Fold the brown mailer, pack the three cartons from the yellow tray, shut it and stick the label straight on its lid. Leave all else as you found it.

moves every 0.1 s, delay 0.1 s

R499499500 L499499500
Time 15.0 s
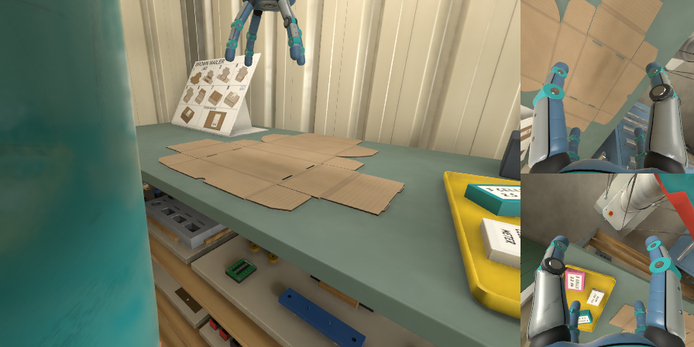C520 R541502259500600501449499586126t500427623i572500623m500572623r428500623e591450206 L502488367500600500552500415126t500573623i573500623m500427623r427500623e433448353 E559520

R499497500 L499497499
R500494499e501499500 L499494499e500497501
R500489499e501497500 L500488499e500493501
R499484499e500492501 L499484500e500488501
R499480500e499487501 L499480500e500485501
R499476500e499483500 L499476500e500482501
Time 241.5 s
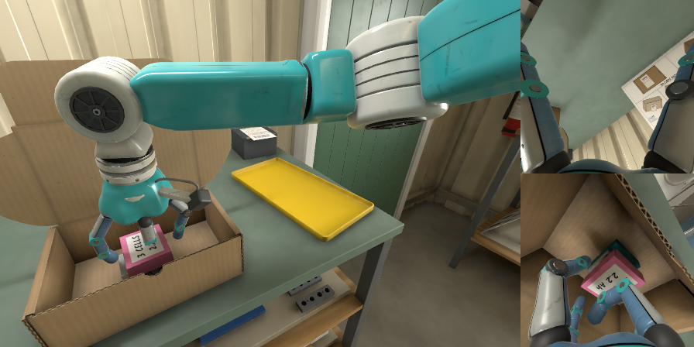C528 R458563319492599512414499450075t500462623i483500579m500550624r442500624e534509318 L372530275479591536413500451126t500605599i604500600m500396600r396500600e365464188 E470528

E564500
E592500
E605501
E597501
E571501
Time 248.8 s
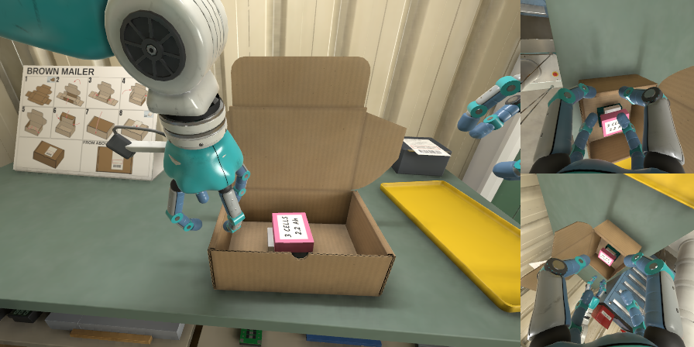C528 R563524312443574536464517408066t500460623i539500623m500539623r461500623e642480239 L483550318501596528433480571046t500530623i529500623m500471623r471500623e413479300 E503528

hold
hold
L500506504
L500513508
L500517510
L500516510
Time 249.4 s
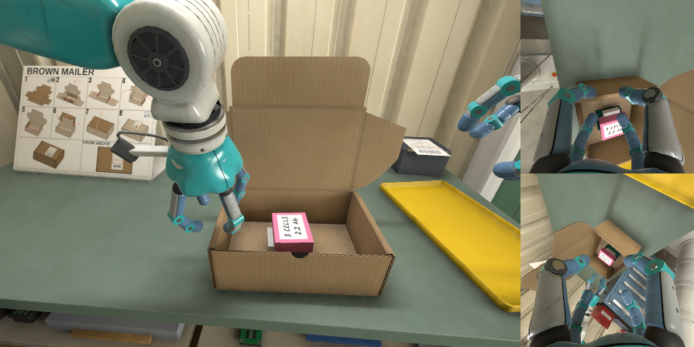C528 R563524312443574536464517408066t500460623i539500623m500539623r461500623e642480239 L483554321501596528433481571046t500530623i529500623m500471623r471500623e414482300 E503528

L500517508
L501517507
L501518505
L500517503
L499510501
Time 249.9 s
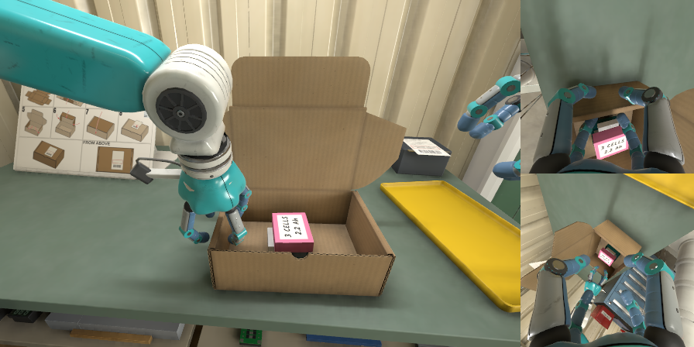C528 R563524312443574536464517408066t500460623i539500623m500539623r461500623e642480239 L483564325501596527433481571046t500530623i529500623m500471623r471500623e416488299 E503528

hold
L501499499
hold
Lt500497500i496500500m500504500r504500500
Lt500496500i495500500m500505500r505500500
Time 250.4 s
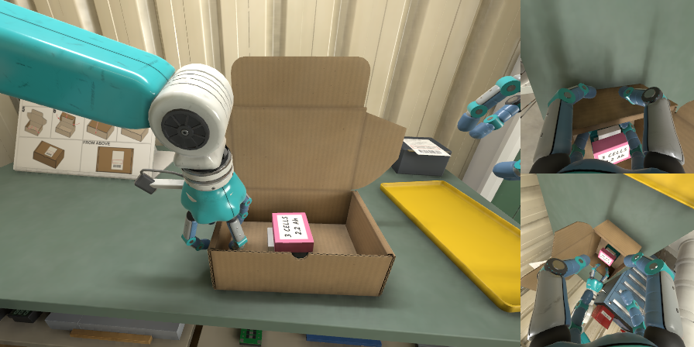C528 R563524312443574536464517408066t500460623i539500623m500539623r461500623e642480239 L483566325501596528433480571046t500530623i529500623m500471623r471500623e416489299 E503528

Lt500496500i495500500m500505500r505500500
Lt500496500i495500500m500505500r505500500
Lt500496500i495500500m500505500r505500500
Lt500496500i495500500m500505500r505500500
Lt500496500i495500500m500505500r505500500
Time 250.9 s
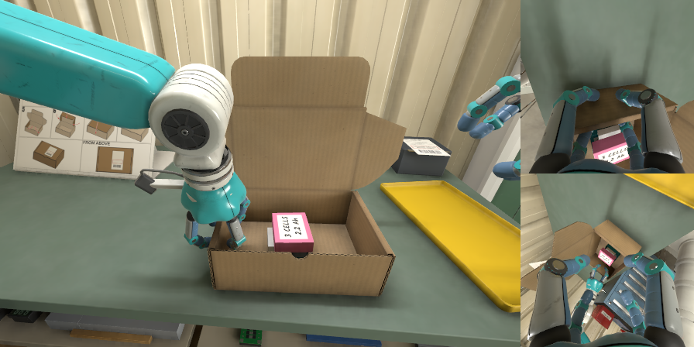C528 R563524312443574536464517408066t500460623i539500623m500539623r461500623e642480239 L483566325501596528433480571032t500524623i522500623m500478623r478500623e416489299 E503528

Lt500496500i495500500m500505500r505500500
Lt500496500i495500500m500505500r505500500
Lt500496500i495500500m500505500r505500500
Lt500496501i495500500m500505500r505500500
Lt500496501i495500500m500506500r505500500
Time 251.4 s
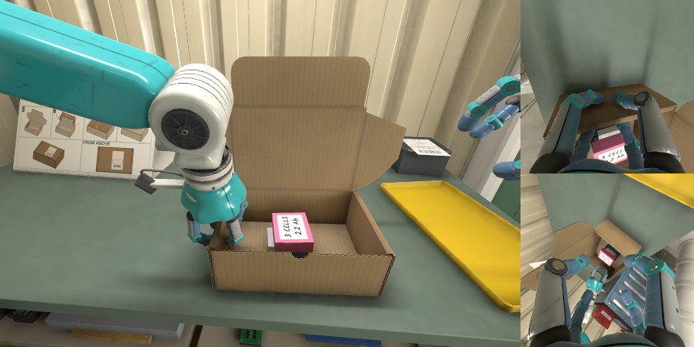C528 R563524312443574536464517408066t500460623i539500623m500539623r461500623e642480239 L483566325501596528433480571019t500517623i515500624m500485624r485500624e416489299 E503528

Lt500495500i499500499m500500499r501500499
Lt500498500i497500499m500503499r503500499
Lt500493496i488500494m500512494r512500494
Lt500488493i480500489m500521489r520500489
Lt500485491i476500485m500525485r524500485
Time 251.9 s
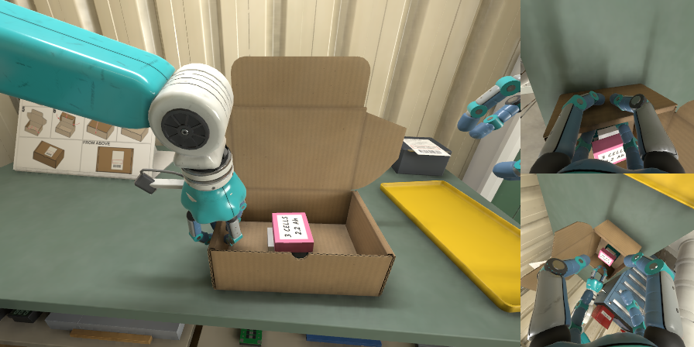C528 R563524312443574536464517408066t500460623i539500623m500539623r461500623e642480239 L483566325501596528433480571012t500513623i513500623m500488623r488500623e416489299 E503528

Lm500523485
Lm500522486r522500486
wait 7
L500497499
hold
hold
hold
E492501
E472504
E450507
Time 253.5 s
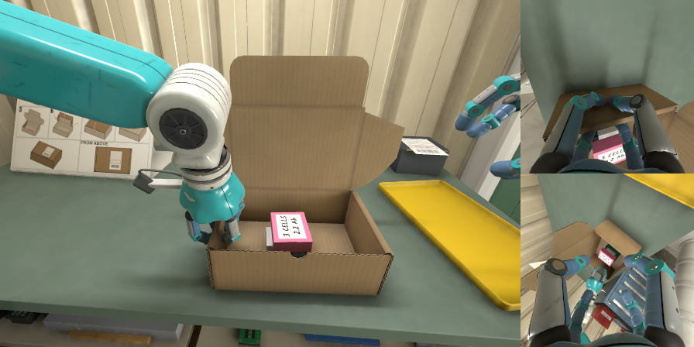C528 R558524316441574532469517406066t500460623i539500623m500539623r461500623e641480248 L477565324500596528429481567011t500513622i512500623m500488623r488500623e412488294 E500528

E442508
E456506
hold
hold
hold
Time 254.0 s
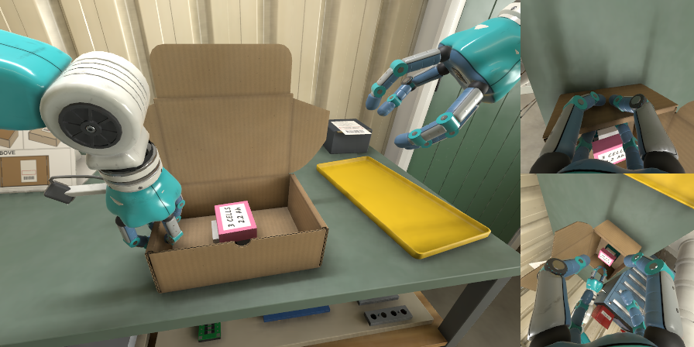C530 R541523326436574521487517402066t500460623i539500623m500539623r461500623e635480274 L460565318495596527417480553011t500513622i512500623m500488623r488500623e402488277 E489530

hold
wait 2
R498508514
R496517528
R493520535e482520520
R490518536501500500500e479516522
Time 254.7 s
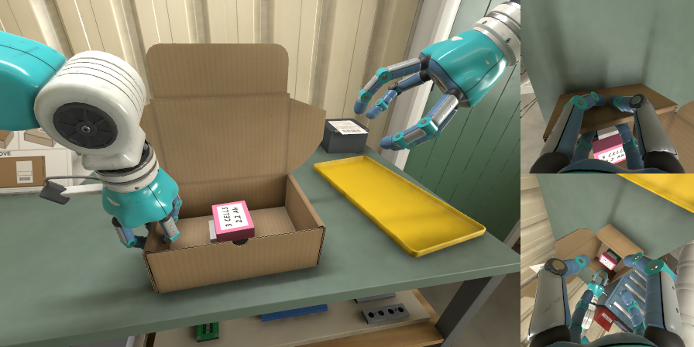C530 R540528334436574521487516402066t500460623i539500623m500539623r461500623e630486279 L460565318495596527417480553011t500513622i512500623m500488623r488500623e402488277 E489530

R488516535e476518522
R486514532e475517521
R481508518
R476502501
R476497489501502500500
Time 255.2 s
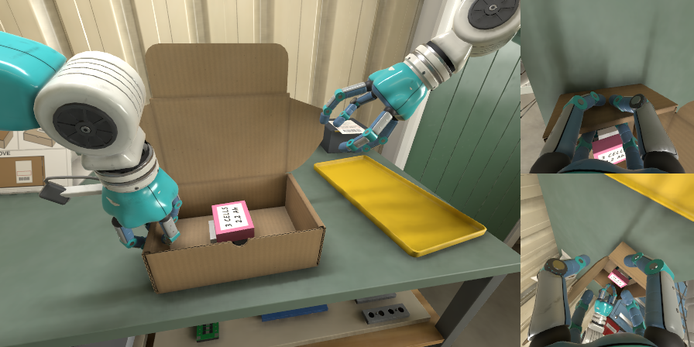C530 R531535348436574521487517402066t500460623i539500623m500539623r461500623e619493289 L460565318495596527417481553011t500513622i512500623m500488623r488500623e402488277 E489530

R481497482500504500500
R486498478500509499500
R488499475500514499500
R487498476500517500500t500501500 Li478499486r522499486
R485498479500518500500 Li478499486r522499486
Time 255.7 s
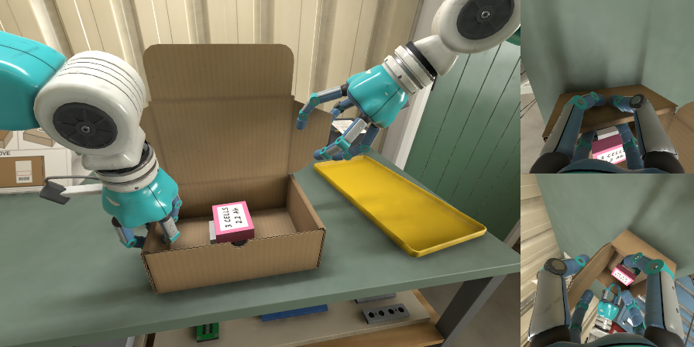C530 R523535339441575531472517406067t500459623i539500623m500539623r461500623e618494289 L460565318495596527418480553011t500513622i512500623m500488623r488500623e402488277 E489530

R482498483500518500500t500502500 Li478499486r522499486
R479499484500518500500 Li477499486r522499486
R475499486500518501500t500503500 Li477499485r522499486
R473499489501517501500 Li477499485r522499486
R470498493502516502500t500506499 Li477499485m501520487r522499486
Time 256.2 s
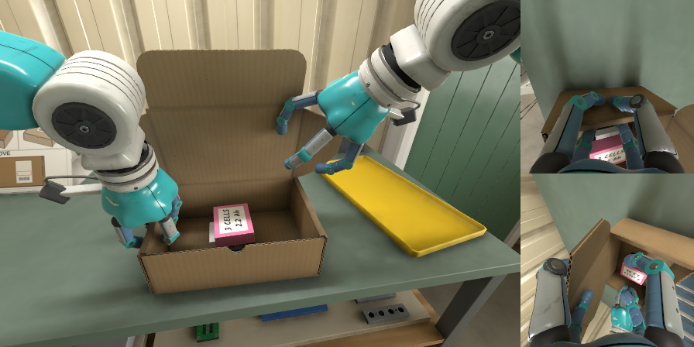C530 R512535332454574549443517420070t500456624i539500623m500539623r462500623e606504294 L460565318494596527418480554010t500513622i514500623m500489622r488500623e401488277 E489530

R468499496503514503500t500506499i495500499m500495499r504500499 Li476499485m501520487r521499486
R467502501505510504500t500513498i487500497m500487498r512500497
R468503506508506506500t500522497i479500494m500480495r520500494
R471504510511502508500t500528496i479500493m500480493r520500493 Li476499485m501519488r519499488
R476505510512499509500i487500496m500487496r512500496 Lt500484491i476499485m501519488r517499489
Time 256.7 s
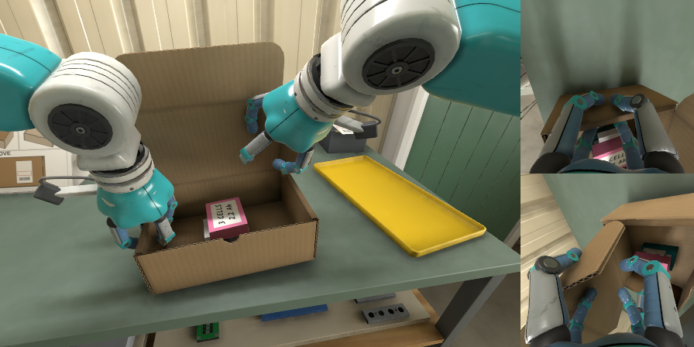C530 R498535336461561569425521438060t500449623i521500618m500522619r480500618e590513296 L458565318493596527417480552012t500515623i514500623m500489622r491500621e401488277 E489530

R483505505508498506500t500513501i520500505m500518505r481500505 Li476499485m501519488r516499490
R495501503i523500506m500522506 Li477499485m502520487r518499489
Rt500491503 Li477499485m502520487r518499489
Rt500493501 Lm502520487
Lm502520487
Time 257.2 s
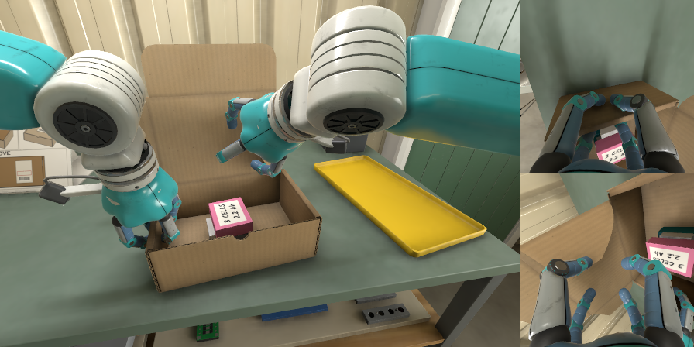C530 R494536338457554572424522438064t500461624i538500623m500538623r462500623e588517294 L460565319495596527417480552012t500514623i513500623m500489623r490500622e402488277 E489530

Rt500496500 Lm502520487
R501499500t500498500 Lm502520487
Lm502520487
Lm502520487
Rt500501500 Lm503520487
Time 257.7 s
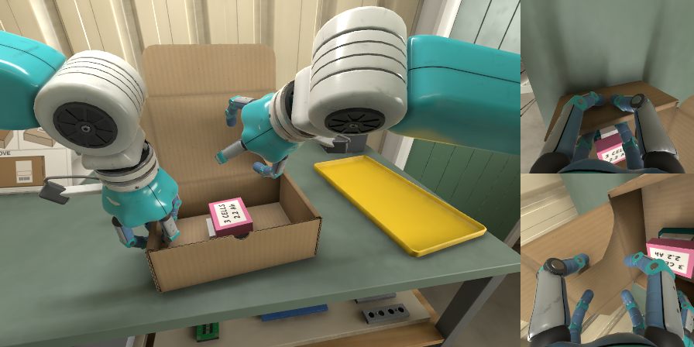C530 R494536338457554572424522438068t500458623i539500623m500539623r461500623e589517294 L460565318495596527417481552012t500514623i513500623m500489623r490500622e402488277 E489530

Lm503520487
Lm503520487
R503497491499499499500t500508500i492500500m500495500r505500500 Lt500492496i487500494m502511495r509500496
R507492475498499498500t500512500i490500500 Lt500501500i499500500m500501500r501500500
R513493469495499496500i495500500m500495500r505500500 Lt500502500i501500500m500499500r499500500
R519500476491498491500i495500500m500495500r505500500 Lt500503500i503500500m500497500r498500500
R521507486488498487500m500495500r505500500 Lt500503499i503500499m500497499r497500499
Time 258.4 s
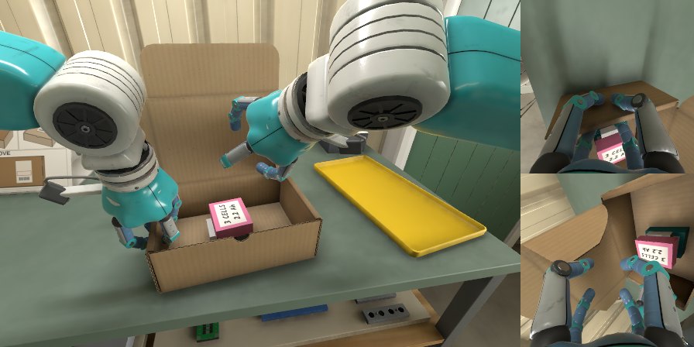C530 R499535328459563567427522435051t500470623i532500623m500534623r466500623e592515295 L460565318495596527417480553017t500517623i515500624m500486624r488500623e402488277 E489530

R521511492487498485500t500502500i499500500m500499500r502500500 Lt500507499i508500499m500491499r490500499
R521512495486497485500t500505498i494500498m500494498r506500498 L500489497t500517499i518500499m500480499r481500500
R521512497486497486500t500500499i499500500m500498500r502500500 L500471492t500524500i524500500m500474500r475500501e494480501
R520512497486497486500t500498500 L498459486t500515500i518500500m500481500
R520513497486498485500i502500501r499500501 L494458480i510500500m500490500
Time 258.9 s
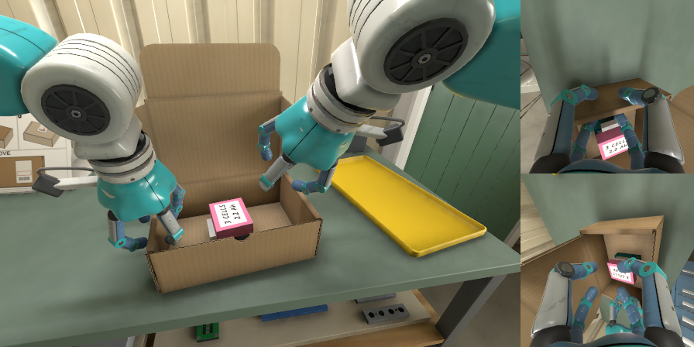C530 R510543325476586546437522426045t500472622i528500622m500530623r471500623e594508298 L460555315495596528417480553063t500540623i537500623m500463623r465500623e399481277 E489530

R520513497486498485500 L489462475
R520513497486497486500 L486464473i501500500
R516509497490498489500 L489473477
R508504498495499495500 L495486488
hold
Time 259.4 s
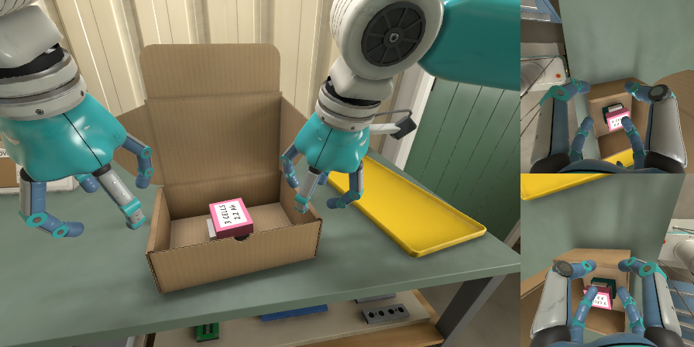C530 R519549323494596528444520420046t500470623i529500623m500530623r470500623e594504300 L455540305495596528418480553066t500540623i540500623m500460623r461500623e390471273 E489530

hold
hold
R500498499
hold
R500498499
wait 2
R498504506500499499500
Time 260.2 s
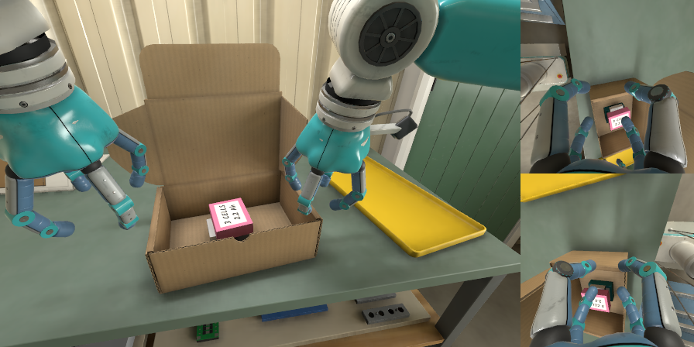C530 R519549323494596527444519419046t500470623i529500623m500530623r470500623e594504299 L455540305495596527418480553066t500540623i540500623m500460623r461500623e390471273 E489530

R497509514500498499500
R496512517500497500500
R497512517501497501500
R497513515501497500500 L501499499
R497515512500498500500
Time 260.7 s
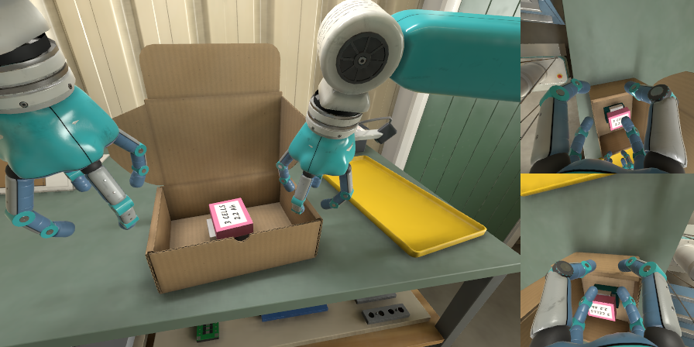C530 R518555331493596527447519417046t500470623i529500623m500530623r470500623e591506300 L455540305495596527418480553066t500540623i540500623m500460623r461500623e391471273 E489530

R498517508
R499518505
R500512502
hold
hold
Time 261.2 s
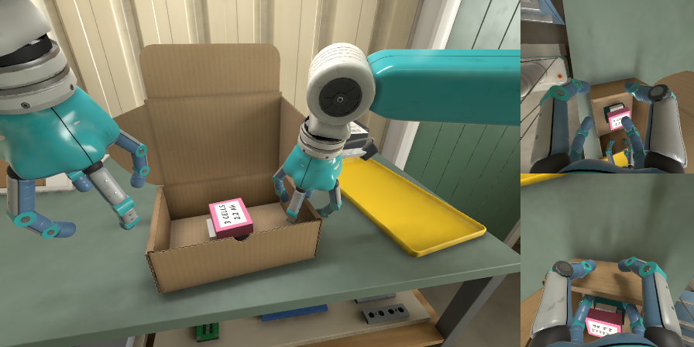C530 R517563335493596526448519416046t500470623i529500623m500530623r470500623e590508299 L455540305495596527418480553066t500540623i540500623m500460623r461500623e391471273 E489530

hold
Rt500505500i496500500m500496500r505500500
hold
Rt500505500i495500500m500496500r505500500
Rt500505500i495500500m500496500r505500500
Rt500505500i496500500m500496500r505500500
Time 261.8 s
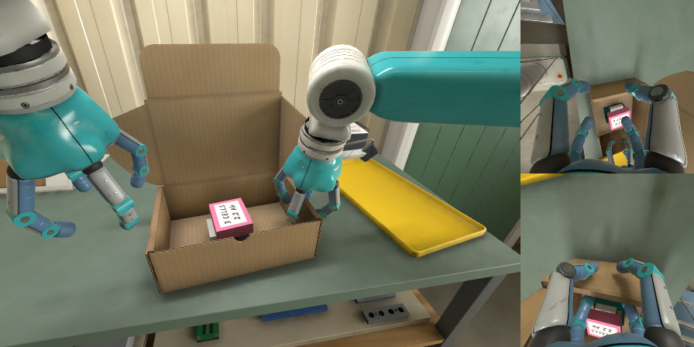C530 R517563335493596526448519417036t500476623i524500623m500525623r476500623e590508299 L455540305495596527418480553066t500540623i540500623m500460623r461500623e391471273 E489530

Rt500505500i495500500m500496500r505500500
Rt500505500i495500500m500495500r506500500
Rt500505500i495500500m500495500r506500500
Rt500505500i495500500m500495500r506500500
Rt500505500i495500500m500495500r501500499
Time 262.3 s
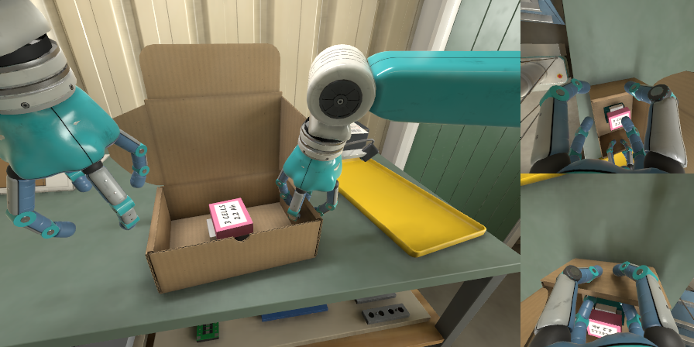C530 R517563335493596526448519417022t500484623i518500623m500519623r482500624e590508299 L455540305495596527418480553066t500540623i540500623m500460623r461500623e391471273 E489530

Rt500505500i495500500m500495500r500500499 L500499499
Rt500505500i495500500m500499500
Rt500505500i495500500
Rt500499500i495500500
Rt500505497i492500496m500488495r510500496
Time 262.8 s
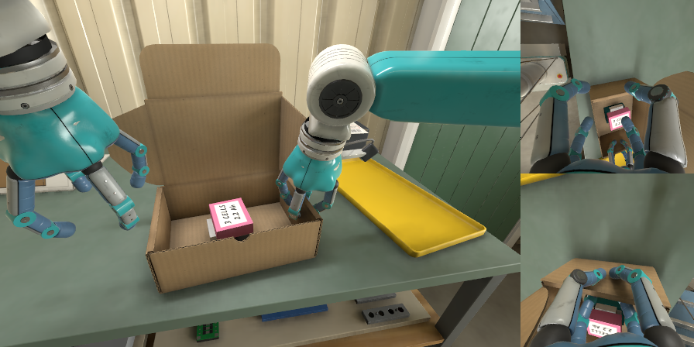C530 R517563335493596526448519417017t500488624i511500624m500518624r481500624e590508299 L455540305495596527418480553066t500540623i540500623m500460623r461500623e391472273 E489530

Rt500511493i485500490m500480490r519500491
Rt500516490i480500485m500475485r524500486
Rt500512493i484500490m500480489r518500490
Rt500509495i488500493m500484492r514500493
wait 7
L492494501504507494500
L483489504509514489500
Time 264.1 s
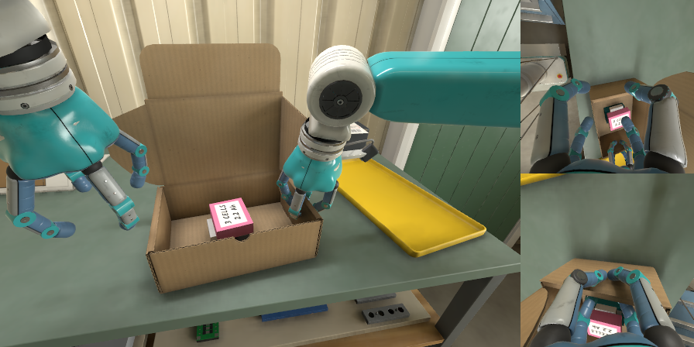C530 R517563335493596526448519417012t500490622i510500622m500515623r484500622e590508299 L455540305496596528418481554066t500540623i540500623m500460623r461500623e387471271 E489530

L477486504512516487500
L479487504512517487500
L480488507512517486500
L480490510511517486500
L479494518511516488500
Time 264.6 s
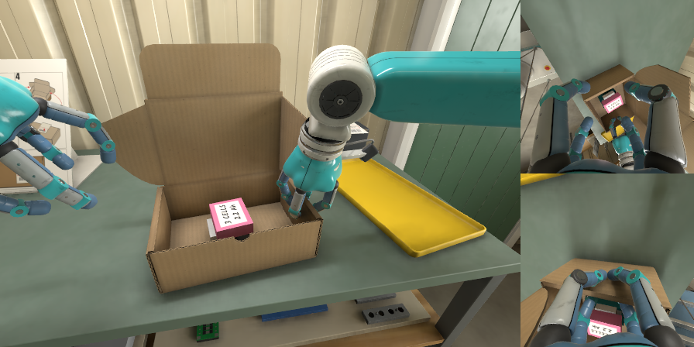C530 R517563335493596526448519417012t500490622i510500622m500515623r484500622e590508299 L443533309532584544435485575066t500540623i540500623m500460623r460500623e367470250 E489530

L479499529511514489500
L484508540507509493500
L492514545503504497500
L509510532e517508526
L521503514
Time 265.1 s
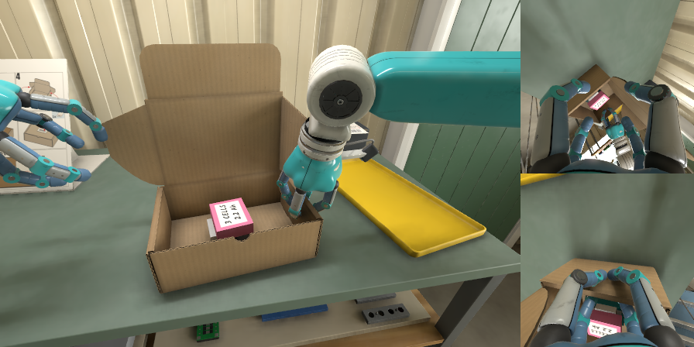C530 R517563334493596526448519417012t500490622i510500622m500515623r484500622e590509299 L437537327547574547445484582066t500540623i540500623m500460623r460500623e368473252 E489530

L526498500501498501500
L525497493501496501500
L523499487500491500500
L522499483500485500500
L522498485501483500500t500499501
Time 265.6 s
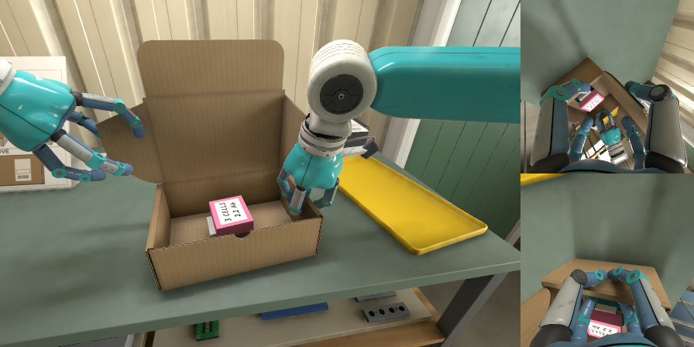C530 R517562335493596526448519417012t500490622i510500622m500515623r484500622e590508299 L450536326542575551437483576067t500541623i540500623m500460623r460500623e373476258 E489530

Rt500510494i487500492m500483491r516500492 L522497489501482500500t500498501
Rt500512493i484500490m500482490r518500490 L524498493500482500500
Rt500513492i482500489m500481489r520500489 L526498496500482500500t500497500
Rt500514491i480500487m500480488r521500487 L528499499501482500500
L530499502502483499500t500496499
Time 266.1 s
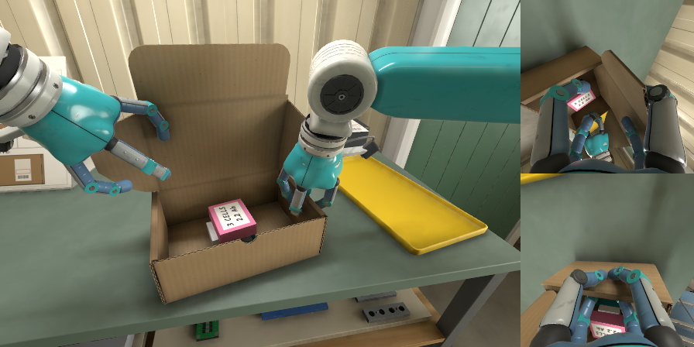C530 R517562334493596526449519416010t500490622i511500623m500513622r484500623e590508299 L461536323523574563416483551068t500542624i540500623m500460623r460500623e384486267 E489530

L530499506503484499500
L531500510504486499500i495500499m500504499r504500499
L530501515507491499500t500485499i487500498m500512498r512500498
Rm500481489r520500488 L528503518510495498500t500474497i479500495m500520495r520500495
L523504520513499497500t500468496i479500494m500521494r521500494
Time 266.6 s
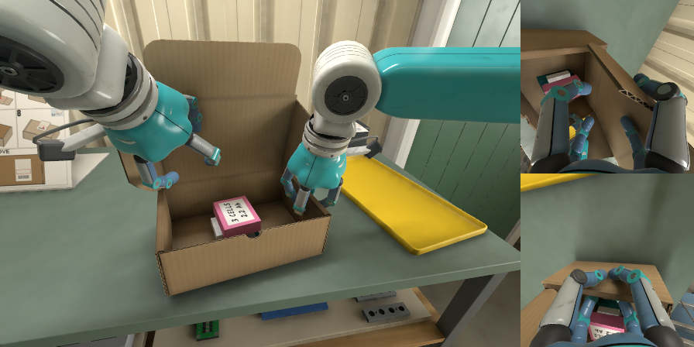C530 R519562335494596527448520417010t500490623i511500623m500513622r486500622e591508299 L472535329505567574405480525076t500557623i532500622m500467622r468500622e401494276 E489530

Ri479500486m500480488 L520506519514502497500t500466496i486500495m500514496r514500495
L516505511509504498500t500468497i497500499m500504499r504500499
L514505502t500479501i523500506m500478506r478500506
Lt500486500
Lt500499501m500482504
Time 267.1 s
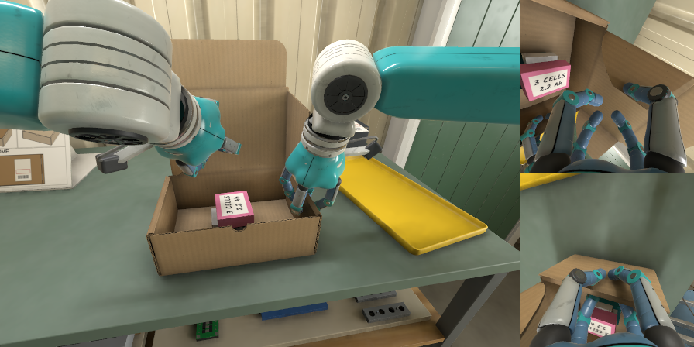C530 R517562335493596527447519417012t500489623i511500622m500514623r487500621e590508299 L478536336506554584405478521048t500535622i527500621m500473621r473500621e406498276 E489530

Lt500500501
Lt500501500
Ri481500487r518500489 Lt500502500i501500500
L499500500t500503500
Lt500503500
Lt500503500
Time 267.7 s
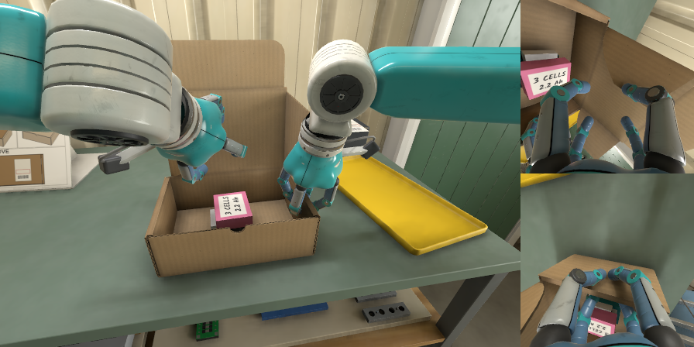C530 R517562335493596527447519417012t500489623i511500622m500514623r488500621e590508299 L478537336507554584405478522062t500537623i540500623m500461623r461500623e406498276 E489530

Lt500503500
hold
Rt500515491i481501488m499478486r518501489 Lt500502501
L501497497
L504490484499502502500
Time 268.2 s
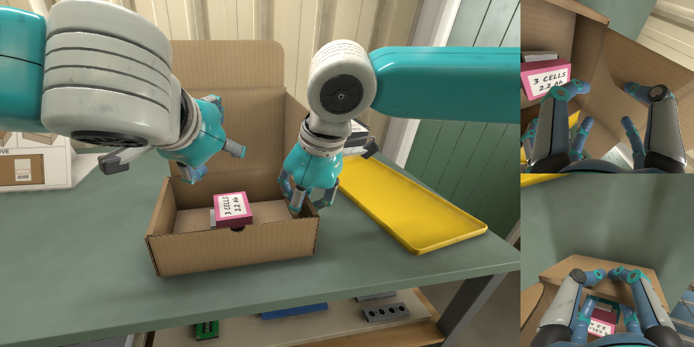C530 R517562335493596527447519417012t500489623i511500622m500514623r488500621e590508299 L478537336507554584405478522065t500540623i540500623m500461623r461500623e406498276 E489530

L507481469498504506500
L505474471496507512500
L501472484494510517500t500499499
L498473494492511519500
L497474498492512520500
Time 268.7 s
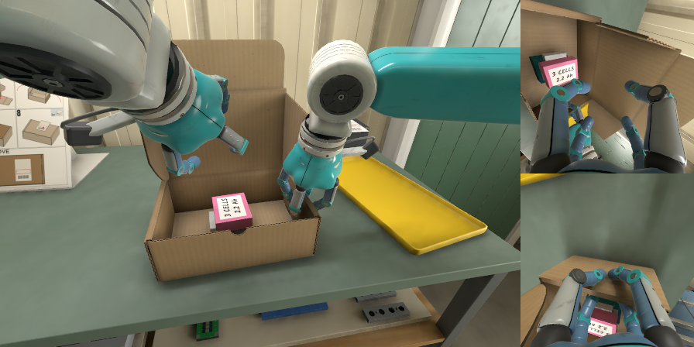C530 R517562334493596527448519417012t500489623i511500622m500514623r487500621e590508299 L480526326505561579414463535066t500540623i540500623m500461623r461500623e406485279 E489530

L496474500492512520500
Rt500515492i481501488m499478486r518501489 L496474500492512520500
Ri481501488m499478486r518501489 L497474500492512520500
Ri481501488m499478486r518501489 L497475500492511520500
Ri481501488m499478486r518501488 L496475500492511520500
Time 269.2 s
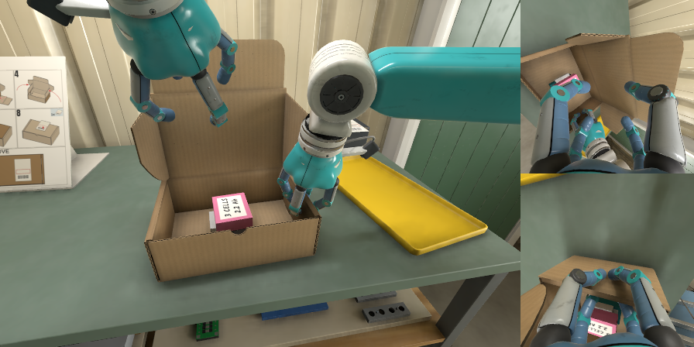C530 R517562335493596527448519417012t500489623i511500622m500514623r487500621e590508299 L478512326496574567445442560066t500540623i540500623m500461623r461500623e409466282 E489530

Ri481502489m498478486r518502489 L497474500492512519500
Ri481502489m498478486r518502489 L497474500493512519500
Ri481502488m498478485r518502488 L497475500493511519500
R500498499500499500500i481502488m498478486r518502488 L498484499495507513500
Ri481502488m498478485r518502488
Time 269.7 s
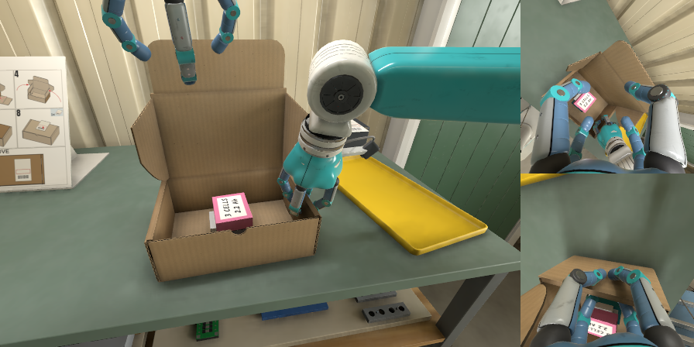C530 R517562335493596527448519417012t500489623i511500622m500514623r487500621e590508299 L476501326484579560477438575066t500540623i540500623m500461623r461500623e415453281 E489530

Ri481502488m498478485r518502488 L500498499
Ri481502488m498478485r518502488
Ri482502488m498478485r518502488
Ri482502488m498478485r518502488
Ri482502488m498478485r519502488
Ri482502488m498478485r519502488 L500498498
Ri482502488m498478485r519502488
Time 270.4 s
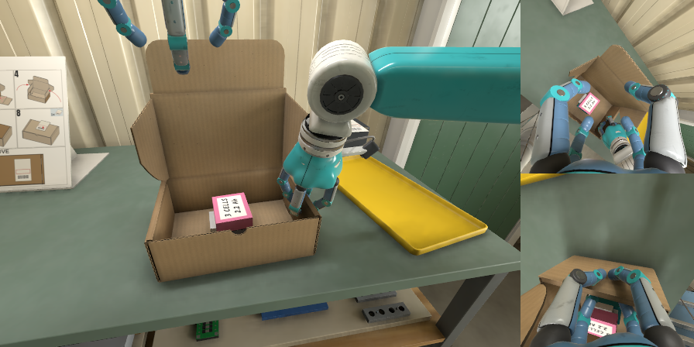C530 R517562335493596527448519417012t500489623i511500622m500514622r487500621e590508299 L476500326484579559478439576066t500540623i540500623m500461623r461500623e415453281 E489530

Rt499515491i482502488m498478485r519502488
Rt499515491i482502488m498478485r519502488
Ri482503488m497478485r519502488
Rt499515492i482503489m497478486r519502489 L499498506500501500500
Rt499515492i482503489m497478486r519503488 L497496521500503500500
Rt499515492i482503489m497478486r519503488 L494495533500504500500
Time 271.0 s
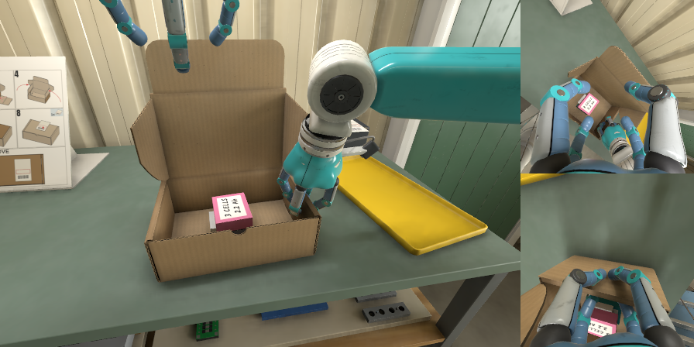C530 R517562335493596527448519417012t500489623i511500622m500514623r487500621e590508299 L475500330485579559480439577066t500540623i540500623m500461623r461500623e415453281 E489530

Rt499515491i482503489m497478485r519503488 L493494538500504500500
Rt499515491i482503489m497478485r519503488 L495501531501503500500
Rt499514491i482503489m497478485r519503488 L498515515502502500500
Rt499514492i482503489m497478485r519503488 L499526502505501501500
Rt499514492i482503489m497478485r519503488 L500527497508500502500
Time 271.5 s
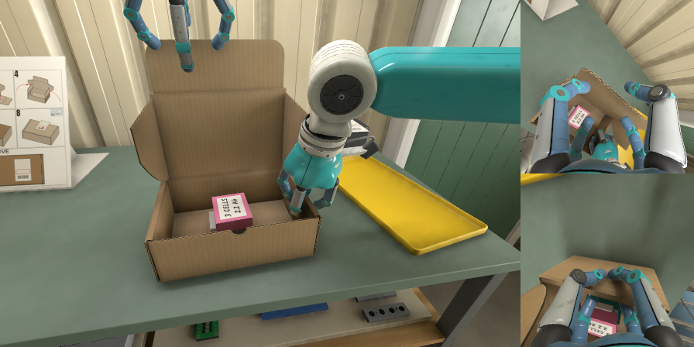C530 R517562335493596527448519417012t500489623i511500622m500514622r487500621e590508299 L473505343487577562484436576066t500540623i540500623m500461623r461500623e415458282 E489530

Rt499514492i482503489m497478485r519503488 L501521494512500502500
Rt499514492i483503489m497478485r519503488 L503512492516501503500
Rt499514492i483503489m497478485r519503488 L502507490518501503500
Rt499514492i483503490m497478485r519503488 L502505490519500504500t500499500
Rt499514492i483503490m497478485r519503488 L502506491519500504500
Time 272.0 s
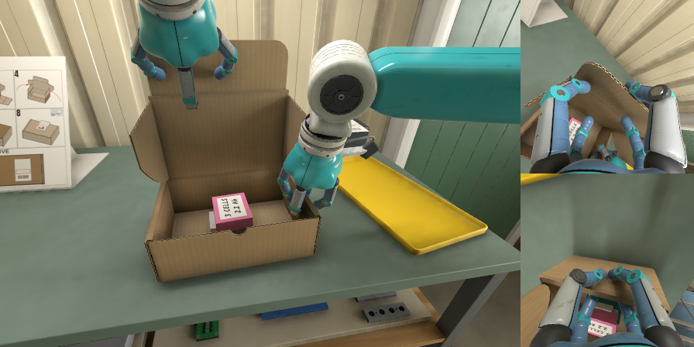C530 R517562335493596527448519417012t500489623i511500622m500514622r487500621e590508299 L474512340483556581488417554066t500541623i540500623m500461623r461500623e415463283 E489530

Rt499514492i483503490m497478485r519503488 L502507493519500504500
Rt499514492i483503490m497478485r519503488 L501508493518500504500
Rt499514492i483503490m497478485r519503488 L501510492518500504500t500496500
Rt499514492i483503490m497477485r519503488 L502514492518500504500t500494500
Rt499514492i483503490m497477485r519503487 L502518491518501504500t500492500
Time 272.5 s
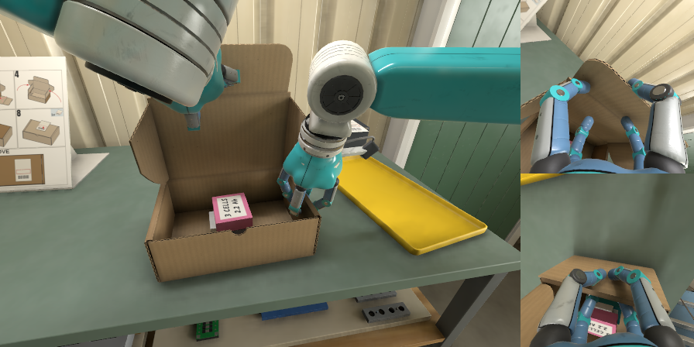C530 R517562335493596527448519417012t500489623i511500622m500514623r487500621e590508299 L475516337480523595495403522072t500547623i540500623m500461623r461500623e422471285 E489530

Rt499514492i483503490m497477485r519503487 L502525490515501503500t500489500
Rt499514492i483503490m497477485r519503487 L502531489508500502500t500484500e516526500
Rt499514492i483503490m497477485r519503487 L501532491t500485499e512522499
Rt499514492i483503490m497477485r519503487 L500531494497500500500t500490499
Rt499514493i484503491m497477485r519503488 L499532501493500499500
